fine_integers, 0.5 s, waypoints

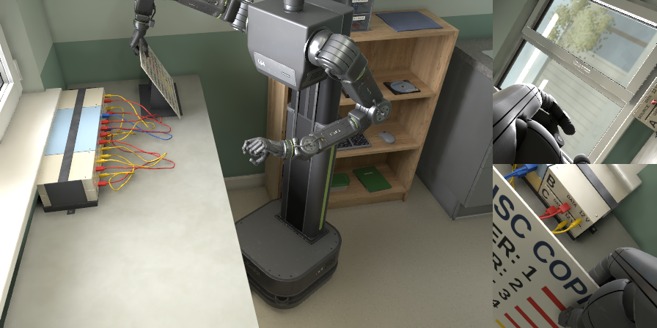R 269 -613 1018, -35 14 -93, 87 -32 -38, 0, tips 13 34 104, 18 44 105, 3 42 105, -11 42 101, -23 41 91. L 338 105 934, 83 -27 -49, -37 40 -84, 13, tips 14 -21 90, 14 -57 92, 5 -36 62, -8 -34 56, -18 -33 50. Base. Camera 1077 945 1783, -52 -59 -62, -75 66 1
26908,-61260,101817,-23042,-15990,3071,0,1295,3419,10402,1798,4352,10540,252,4234,10514,-1074,4193,10118,-2291,4103,9146,33788,10456,93370,-10579,19768,-9412,1270,1419,-2144,9028,1418,-5736,9160,482,-3612,6204,-834,-3375,5575,-1782,-3303,5018,0,0,0

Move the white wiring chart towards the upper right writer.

31191,-60170,101268,-23133,-16044,3171,0,1735,7477,7503,1488,1750,8907,414,2991,9795,-952,3949,9973,-2202,3931,9057,33751,10464,93388,-10574,19760,-9418,1293,1408,-2106,9067,1433,-5737,9145,478,-3621,6222,-840,-3383,5573,-1766,-3302,5025,1,-1,1
